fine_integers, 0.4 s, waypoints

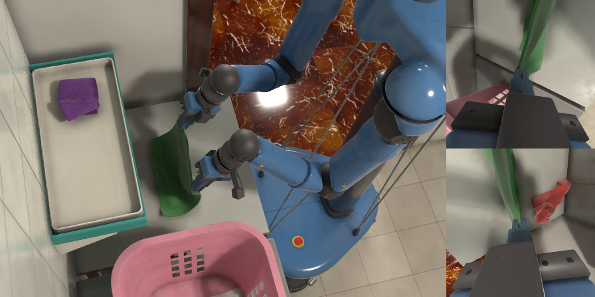R 503 -56 1036, 49 -1 -87, 87 0 49, 3. L 503 134 1035, 48 0 -88, -88 -3 -48, 2. Base. Camera 680 728 2514, -16 -41 -90, -97 24 6
50306,-5610,103590,19377,19326,4959,279,50331,13427,103547,-19723,19126,-5092,168,0,0,0

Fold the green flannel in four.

43815,-5524,97176,20122,20072,3875,0,43772,13420,97150,-20448,19841,-3915,43,-42,-3,-1
